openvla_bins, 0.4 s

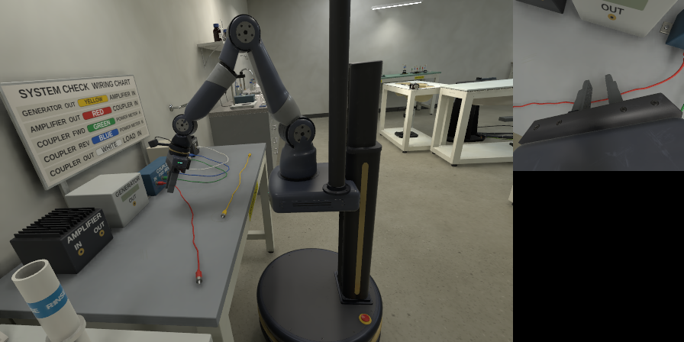R -302 57 872, -29 94 18, -46 -30 84, 28. Base. Camera 444, -10 -92 -38

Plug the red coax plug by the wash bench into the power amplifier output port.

168 154 49 119 50 97 64 128 128 128
